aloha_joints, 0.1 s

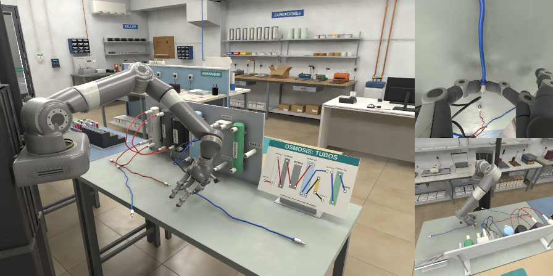R joints -35 73 -49 94 -84 -83 -48, 566 65 38, -22 25 -94, -90 -43 10, 7, tips 0 -17 157, 30 112 167, 0 13 160, -30 99 175. Torso joints 927. Base. Camera 224 -1013 670, 34 89 -31, 93 -36 -1
[-0.608, 1.273, -0.860, 1.644, -1.471, -1.440, -0.831, 0.04, 0.000, -0.017, 0.157, 0.030, 0.112, 0.167, 0.000, 0.013, 0.160, -0.030, 0.099, 0.175, 0.927, 0.000, 0.000, 0.000]

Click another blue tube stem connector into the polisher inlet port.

[-0.562, 1.263, -0.865, 1.474, -1.575, -1.643, -0.436, 0.00, 0.000, 0.002, 0.146, 0.030, 0.104, 0.172, 0.000, -0.017, 0.139, -0.030, 0.097, 0.176, 0.928, 0.000, 0.000, 0.000]
